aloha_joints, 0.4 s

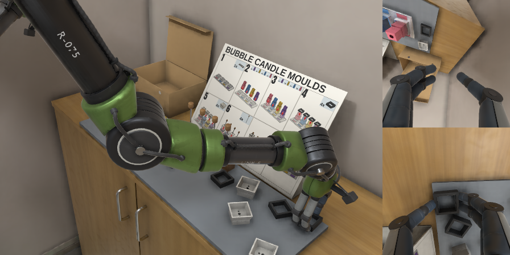R joints 38 19 63 26 -50 137, 542 -530 30, 0 0 -100, -99 10 0, 40, tips 0 -28 145, 12 29 146, -12 29 146. L joints 2 -9 132 -39 -95 -86, 479 301 262, 53 1 -85, -12 99 -6, 39, tips 0 29 146, 12 -27 146, -12 -27 147. Torso joints 837. Base. Camera -136 -716 678, 65 54 -54, 65 -76 3
[0.031, -0.155, 2.298, -0.689, -1.652, -1.501, 0.31, 0.000, 0.029, 0.146, 0.012, -0.027, 0.146, -0.012, -0.027, 0.147, 0.656, 0.333, 1.104, 0.455, -0.872, 2.391, 0.32, 0.000, -0.028, 0.145, 0.012, 0.029, 0.146, -0.012, 0.029, 0.146, 0.837, 0.000, 0.000, 0.000]

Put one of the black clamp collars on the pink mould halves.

[0.032, -0.156, 2.299, -0.688, -1.651, -1.501, 0.31, 0.000, 0.029, 0.146, 0.012, -0.027, 0.146, -0.012, -0.027, 0.146, 0.653, 0.302, 1.235, 0.461, -0.992, 2.371, 0.20, 0.000, -0.016, 0.141, 0.012, 0.016, 0.143, -0.012, 0.016, 0.143, 0.837, 0.000, 0.000, 0.000]
